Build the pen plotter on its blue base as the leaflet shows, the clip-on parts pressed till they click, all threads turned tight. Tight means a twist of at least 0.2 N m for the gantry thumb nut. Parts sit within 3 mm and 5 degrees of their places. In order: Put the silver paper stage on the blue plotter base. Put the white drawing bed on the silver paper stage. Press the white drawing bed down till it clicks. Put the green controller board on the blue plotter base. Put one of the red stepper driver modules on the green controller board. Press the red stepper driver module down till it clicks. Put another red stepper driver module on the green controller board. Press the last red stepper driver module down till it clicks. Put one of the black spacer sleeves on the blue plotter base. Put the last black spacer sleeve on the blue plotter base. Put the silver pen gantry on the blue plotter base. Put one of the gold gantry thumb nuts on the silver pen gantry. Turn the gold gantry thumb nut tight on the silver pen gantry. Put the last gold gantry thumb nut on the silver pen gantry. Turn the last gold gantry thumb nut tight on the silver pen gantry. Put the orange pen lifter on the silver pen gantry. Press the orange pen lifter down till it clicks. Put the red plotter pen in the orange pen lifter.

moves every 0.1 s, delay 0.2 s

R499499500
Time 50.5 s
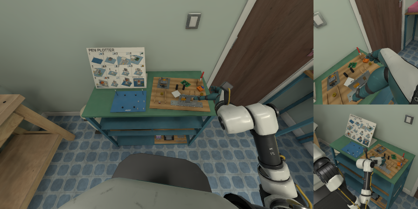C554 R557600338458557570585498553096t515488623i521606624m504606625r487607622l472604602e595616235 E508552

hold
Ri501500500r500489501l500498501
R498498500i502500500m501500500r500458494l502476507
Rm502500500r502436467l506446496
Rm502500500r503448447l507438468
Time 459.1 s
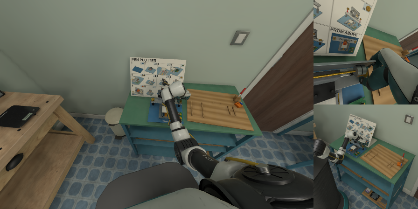C550 R543646382501600502567498574010t515530624i515564625m507545563r490543555l478542551e532624286 E485548

Rt501492500i500507500m500499505r500498504l500498504
Rt501492500m500499504l500499503
Rt501492501i500503500m500499508r500498507l501498506
R499498499i500499500m500499507l501499502
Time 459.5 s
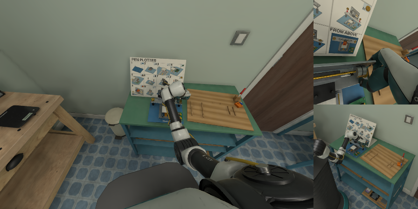C550 R543646382501600502567498574017t515525624i515570625m507545565r490542557l478541552e532624286 E485548

R499492499i500499500m500500506r500500503l501498504
R500486499m500499503r500500502
R500483499t500502500m500500502r500500502l500500503
R500485498t500504500r500500502l500500502
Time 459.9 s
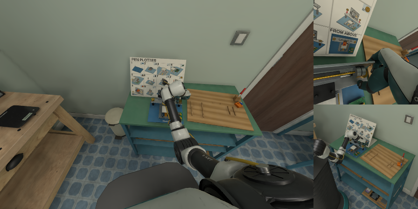C550 R543644382501600502567498574023t516519625i515571625m507544573r490541563l479539557e532623287 E485548

R499490499r500500502
R499495499t499502500
Rr500499501
hold
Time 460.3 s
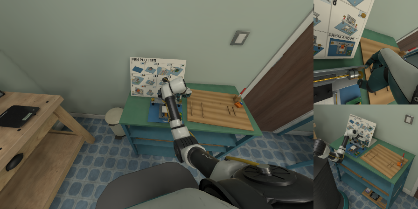C550 R543640382501600502567498574020t516522625i515571625m507543574r490541565l478539559e531622288 E485548

Rt500495500i500506500
R501498498501497500500t500489500i500511500
R502498497501493499500
R503499496501488499500
R504500496502484499500
R505500495502482499500
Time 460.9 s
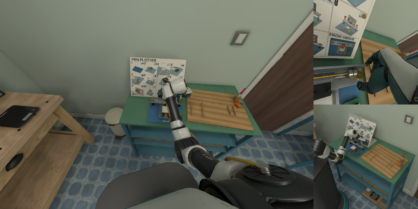C550 R544640381502600503564497577033t515514625i515580626m507543574r490540566l478539559e533623287 E485548

R505500495502482499500
R506500495502481499500
R506500495502481499500
R505499495502481498500
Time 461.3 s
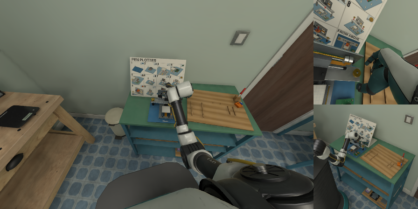C550 R546641380502600506542494590036t515512625i515582625m507543574r490540566l478539559e540626282 E485548

R505499495502481498500
R505500495502482498500
R505500495502482498500
R505500494502482498500
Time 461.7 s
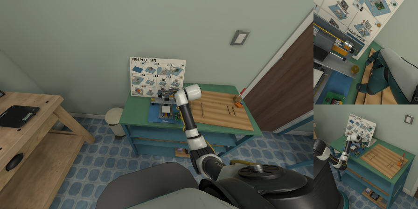C550 R548641379503600509515491598036t515512625i515582625m507543574r490540566l478539559e550628278 E485548

R506499495502481498500
R506499495502481498500
R505500495502481498500
R505500495501481498500
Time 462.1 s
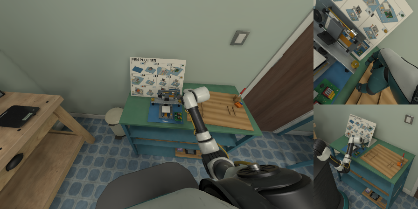C550 R551642377504599513487488598036t515512625i515582625m507543574r490540566l478539559e563627274 E485548

R505500495501482497500
R505499495502482497500
R505500495502481497500
R506499495502481497500
